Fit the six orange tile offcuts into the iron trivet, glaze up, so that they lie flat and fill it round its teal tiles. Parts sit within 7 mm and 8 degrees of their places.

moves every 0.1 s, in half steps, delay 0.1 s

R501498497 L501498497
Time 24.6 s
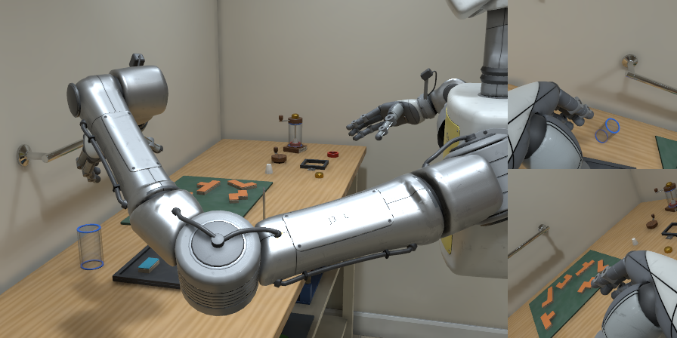C515 R568586648421547461461510592104t509490633i525612635m507613635r489613631e667628621 L441571539520559578595469500104t509510633i525388635m507387635r489387631e491578433

R501494497 L501494497
R503486498e498486501 L503486498e500488500
R503474498e499474498 L503472498e500476500
R503462498e498464501 L502460496e501464502
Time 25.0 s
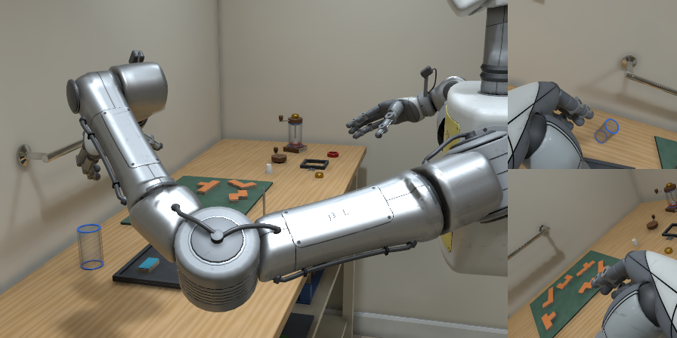C515 R568583649421547461461510592104t509490633i525612635m507613635r489613631e667625622 L441567539520559578595469500104t509510633i525388635m507387635r489387631e491575433

R501452497e499454510 L501452497e499458503
R501448497e500452512 L501450497e499454503
R502452499e500454507 L502452499e499456503
R503456498e499458503 L503456498e499458503
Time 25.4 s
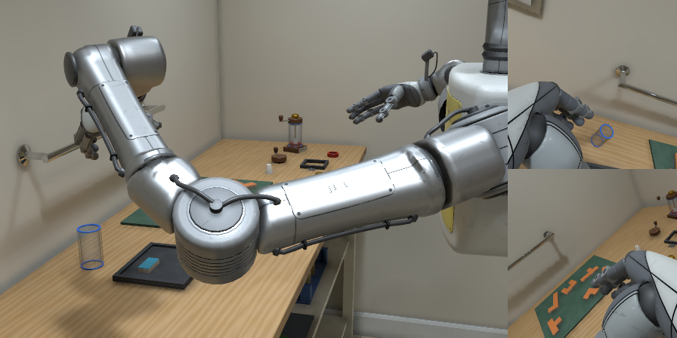C515 R568572649421547461461510592104t509490633i525612635m507613635r489613631e667615623 L441557539520559578595469500104t509510633i525388635m507387635r489387631e491565433

R502460496e497462499 L502460496e500462500
R501460497e497462499 L502460496e500462500
R501454497e499458503 L501456497e499458503
R503454498e499456503 L502456499e499458503
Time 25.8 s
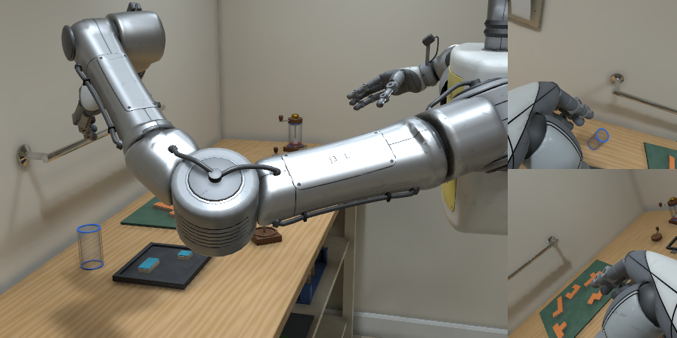C515 R568564648421547461461510592104t509490633i525612635m507613635r489613631e667609623 L441549539520559578595469500104t509510633i525388635m507387635r489387631e491558433

R503458498e498460501 L502458499e500460500
R501462497e497462499 L502460496e500462500
R501458497e498460501 L502456496e500460500
R502456496e499458503 L502456496e499458503
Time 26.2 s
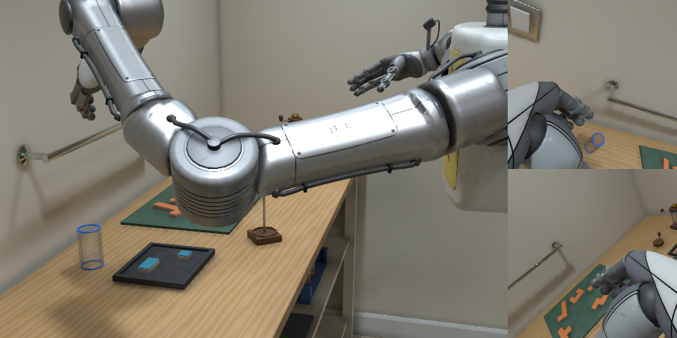C515 R568554648421547461461510592104t509490633i525612635m507613635r489613631e667597623 L441539539520559578595469500104t509510633i525388635m507387635r489387631e491547433

R503458498e499460503 L501458497e499460503
R502462499e497464499 L502462499e501464502
R501470497e497470490 L503470498e502470499
R502484496e497482490 L502484496e502482499
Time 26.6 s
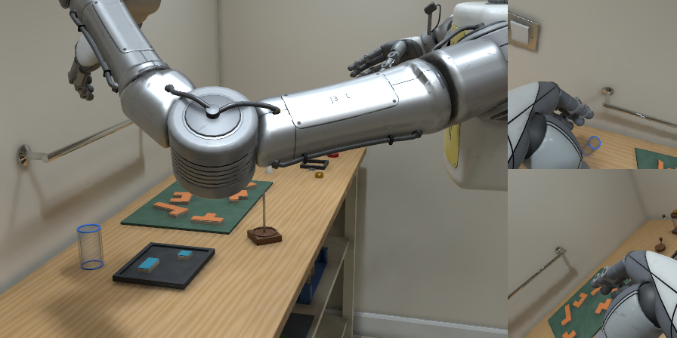C515 R568546649421547461461510592104t509490633i525612635m507613635r489613631e667589622 L441531539520559578595469500104t509510633i525388635m507387635r489387631e491538433

R502494496e499494498
hold
hold
hold
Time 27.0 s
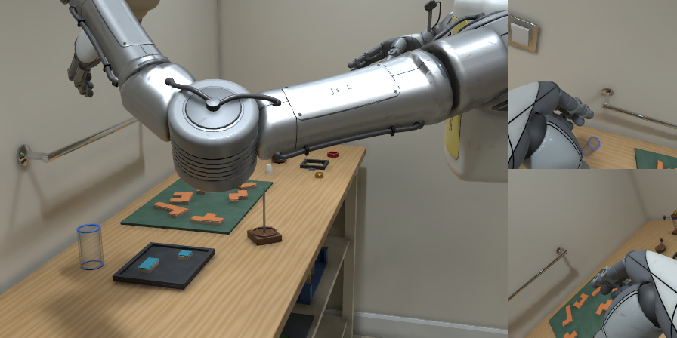C515 R568546648421547461461510592104t509490633i525612635m507613635r489613631e667588621 L441531539520559578595469500104t509510633i525388635m507387635r489387631e491538433

hold
B501498499
B502492496
B505483491
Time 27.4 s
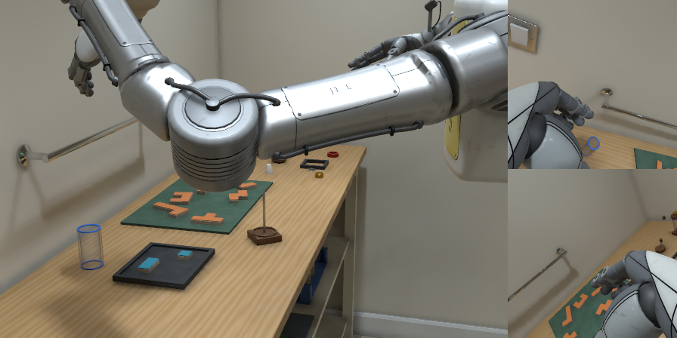C515 R569545649420547462462510592104t509490633i525612635m507613635r489613631e668588623 L441531540520559578595469499104t509510633i525388635m507387635r489387631e490538435

B508474485
B510466481
B512459477
B513453473
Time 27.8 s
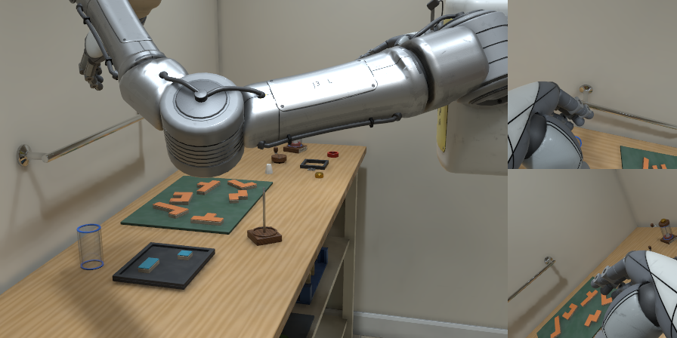C515 R575546667418547466467510594104t509490633i525612635m507613635r489613631e672588635 L441531565525559577595468494104t509510633i525388635m507387635r489387631e485538457

B515447470
B516441467
B517438465
B517436464
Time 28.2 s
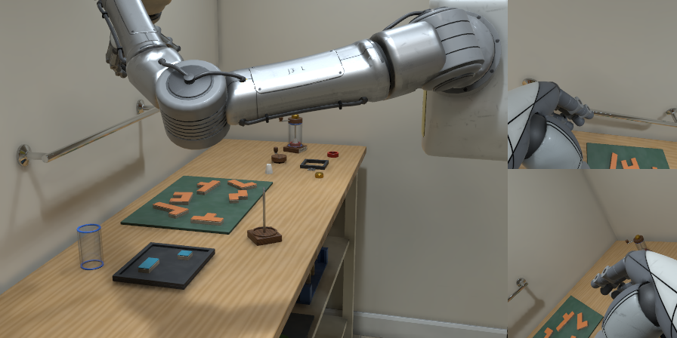C515 R590545696415547474476510597104t509490633i525612635m507613635r489613631e683588654 L446531608532559574594468484104t509510633i525388635m507387635r489387631e479538496

B518434463
B518434463
B518436464
B517438465
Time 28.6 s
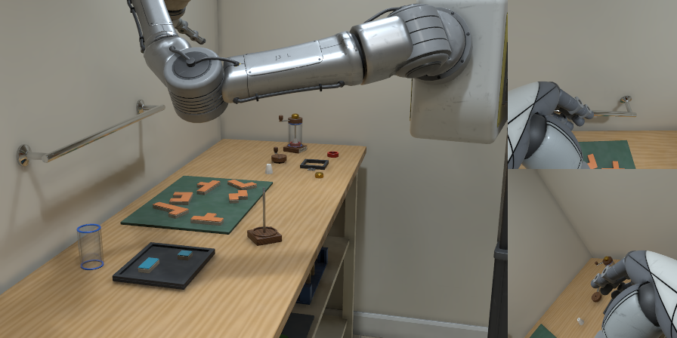C515 R607546725413547483486510598104t509490633i525612635m507613635r489613631e694588671 L455531652539559570592468475104t509510633i525388635m507387635r489387631e477538531

B516442467
B515447470
B513453474
B512459477
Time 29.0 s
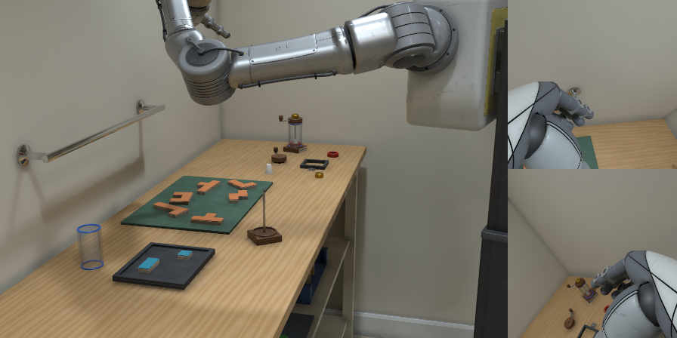C515 R629546753412547492497510599104t509490633i525612635m507613635r489613631e711588692 L470531697547559566588468466104t509510633i525388635m507387635r489387631e479538579

B510467481
B507475486
B505483490
B503492495
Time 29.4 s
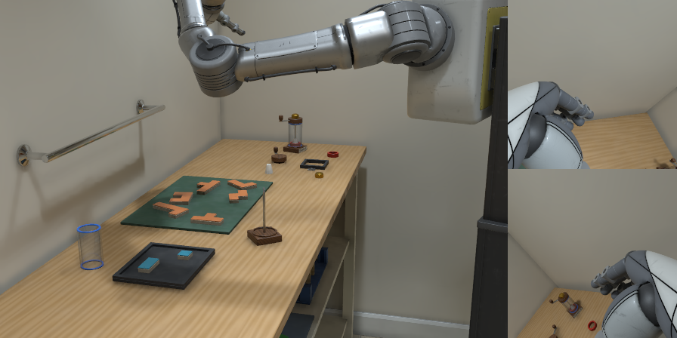C515 R639546764412547496501510599104t509490633i525612635m507613635r489613631e718588700 L478531715550559563587468462104t509510633i525388635m507387635r489387631e481538598

hold
hold
hold
hold
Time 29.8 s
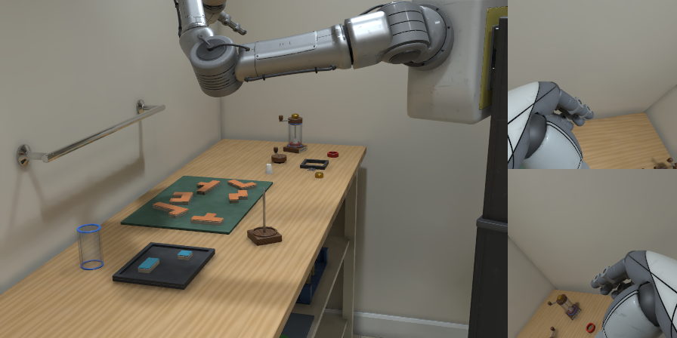C515 R639545764412547497501510599104t509490633i525612635m507613635r489613631e718588700 L477531715550559563587469461104t509510633i525388635m507387635r489387631e481538598

hold
hold
hold
hold
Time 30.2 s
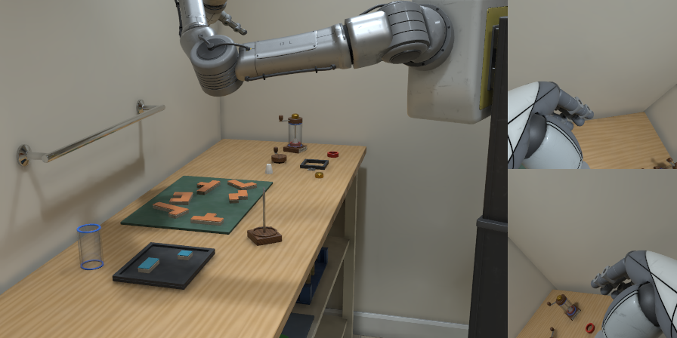C515 R639546765412547496501510599104t509490633i525612635m507613635r489613631e718588700 L478531716550559563587469461104t509510633i525388635m507387635r489387631e481538599

E504501
E521504
E551511
E584518
